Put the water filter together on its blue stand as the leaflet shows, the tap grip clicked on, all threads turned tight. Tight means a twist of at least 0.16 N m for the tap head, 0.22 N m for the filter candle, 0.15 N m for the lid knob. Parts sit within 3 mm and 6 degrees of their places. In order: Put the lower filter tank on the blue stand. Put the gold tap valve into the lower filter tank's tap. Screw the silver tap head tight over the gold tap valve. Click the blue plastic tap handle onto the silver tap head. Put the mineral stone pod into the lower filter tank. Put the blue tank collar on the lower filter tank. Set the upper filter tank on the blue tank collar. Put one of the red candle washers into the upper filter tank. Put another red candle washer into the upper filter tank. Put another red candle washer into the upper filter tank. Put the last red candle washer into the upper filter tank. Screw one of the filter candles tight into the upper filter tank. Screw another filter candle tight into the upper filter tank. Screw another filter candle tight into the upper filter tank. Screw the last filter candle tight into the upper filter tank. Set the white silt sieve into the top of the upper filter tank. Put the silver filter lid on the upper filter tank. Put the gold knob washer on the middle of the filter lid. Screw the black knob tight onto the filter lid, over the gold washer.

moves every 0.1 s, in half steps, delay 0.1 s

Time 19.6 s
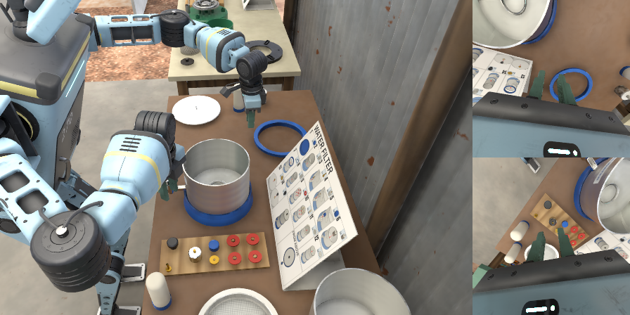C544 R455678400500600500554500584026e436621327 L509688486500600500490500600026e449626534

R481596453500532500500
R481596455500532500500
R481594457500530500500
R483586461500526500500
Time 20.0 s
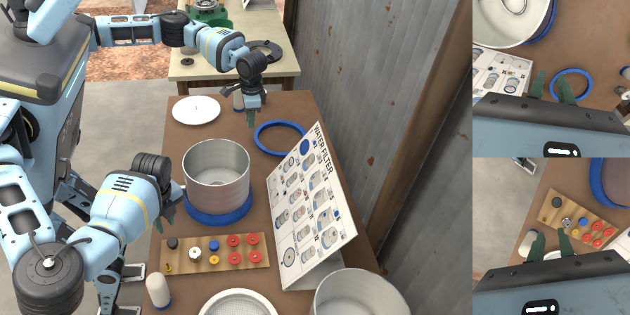C544 R451700389500600500573500569026e426631319 L509688486500600500490500600026e449626534

R486576467500522500500e473518486
R490564477500518500500
R495552484500512500500
R497540490500506500500
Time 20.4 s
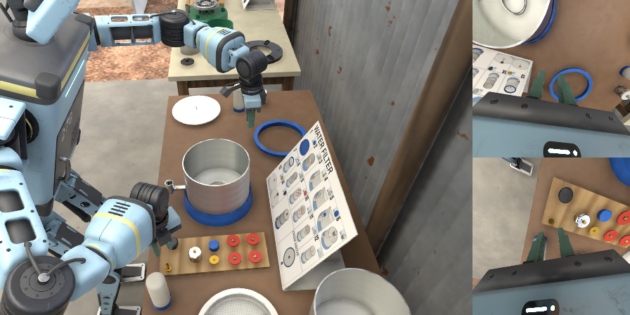C544 R448716383500600500582500557026e420636316 L509688486500600500490500600026e449626534

R498528494500504500500
R498514498
hold
hold
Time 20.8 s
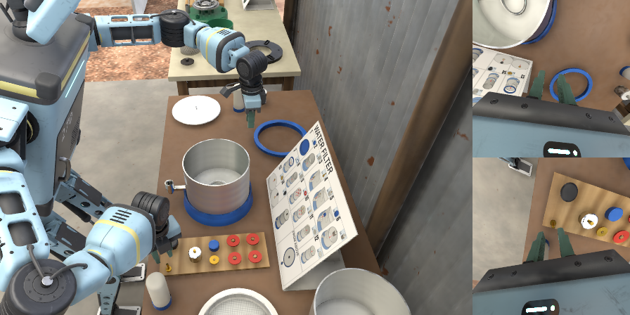C544 R448721382500600500584500554026e419639316 L509688486500600500490500600026e449626534

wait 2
R504516500
R506534500
R506542500502500500500
R504540500
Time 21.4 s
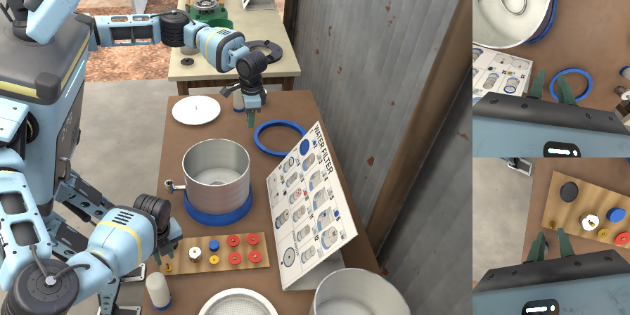C544 R449724382500600500584501555026e420640317 L509688486500600500490500600026e449626534

R502532500
R502522500
R500512502
R500504500
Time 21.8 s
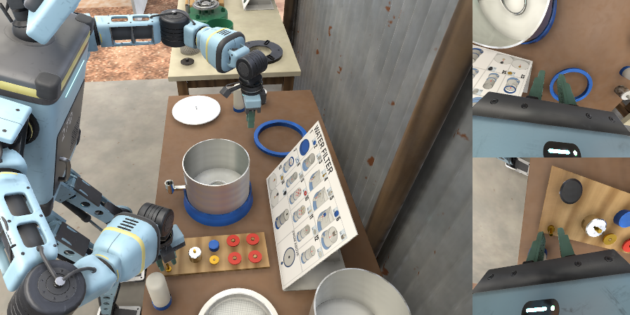C544 R449731382500600500584500555026e420643318 L509688486500600500490500600026e449626534

hold
R500498498500500498474
R500500500
R500500500
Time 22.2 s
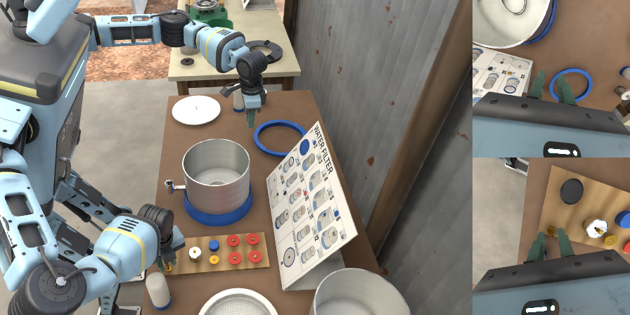C544 R449732382500600500584500555025e420644318 L509688486500600500490500600026e449626534

hold
hold
hold
R500476502
R499450510500498500500
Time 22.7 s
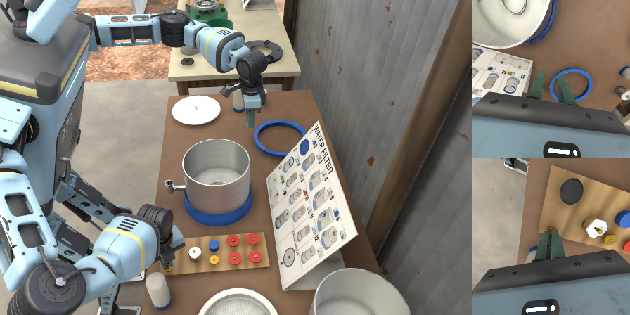C544 R449732382501600500584499555005e420644318 L509688486500600500490500600026e449626534

R498434532500490500500e518476505
R494430557500482502500e540480521
R494442579500474502500
R491458595500470500500
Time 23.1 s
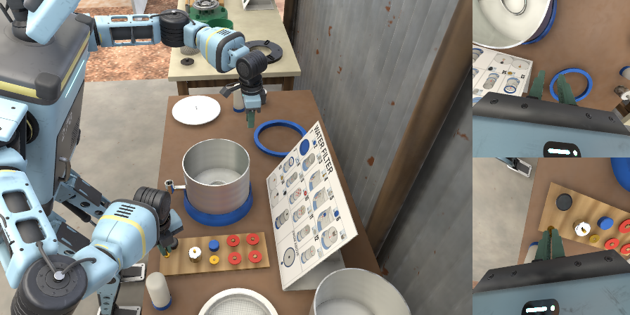C544 R449719388501600501580499560005e424639320 L509688486500600500490500600026e449626534

R491466601500470500500
R491470603500470500500
R491470603500468500500
R489472601500468500500e563498596
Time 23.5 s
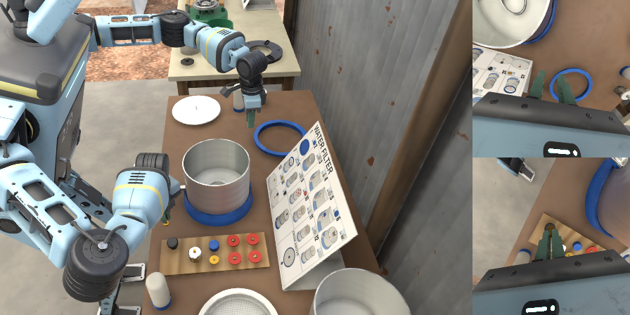C544 R447711407500600500566500575005e439642335 L509688486500600500490500600026e449626534

R489472599500468500500
R491472595500470500500
R492476585502474500500
R493482575502478500500
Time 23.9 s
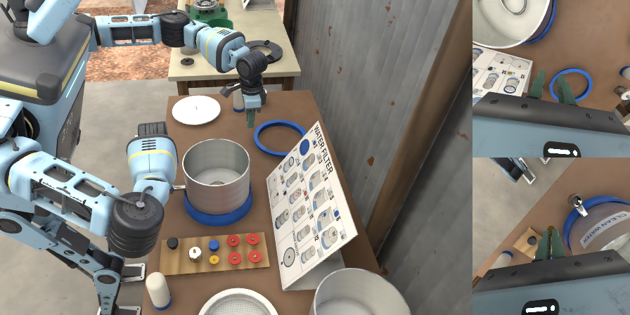C544 R445705429500600500546500589005e451641356 L509688486500600500490500600026e449626534

R494494561500482500500
R497504548500486500500
R498512530500490500500
R499516516
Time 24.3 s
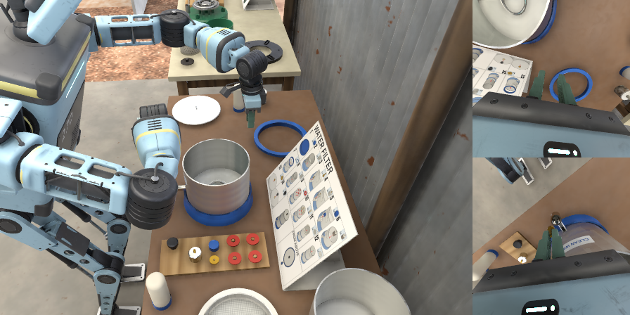C544 R444703446500600500530500595005e455641370 L509688486500600500490500600026e449626534

R498510506502498500500
hold
R500500500500500500500
hold
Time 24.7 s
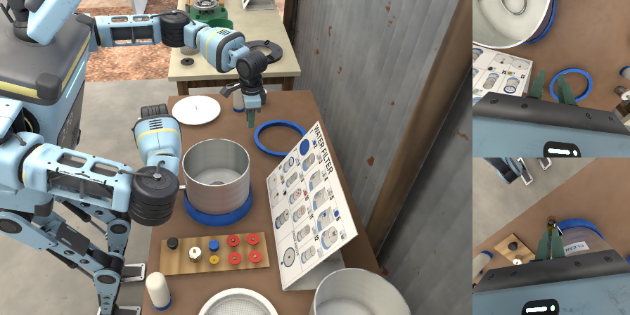C544 R443705448500600500528500596005e455643372 L509688486500600500490500600026e449626534

hold
hold
hold
R502516502
R504530502
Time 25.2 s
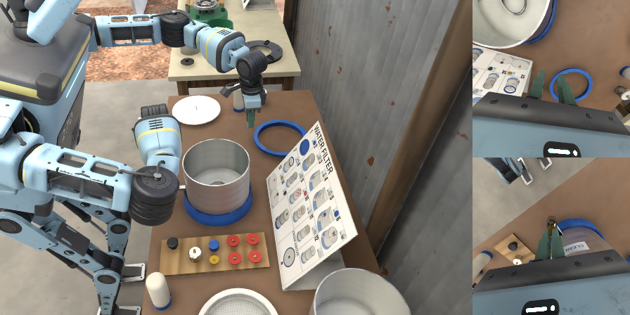C544 R443705448500600500528500596005e455643372 L509688486500600500490500600026e449626534

R502530500
R500524500
R500522500
R500520500
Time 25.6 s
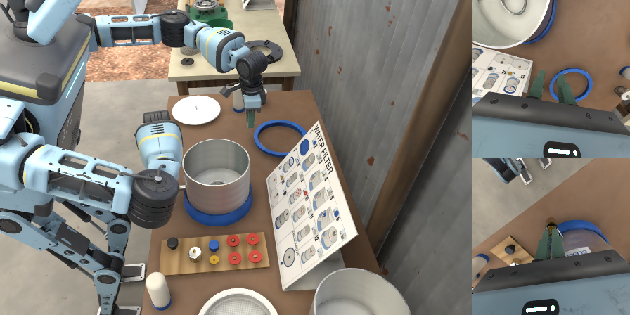C544 R444711448500600500528500596005e454646373 L509688486500600500490500600026e449626534

R500520502
R500520502
R500514500
R500508500
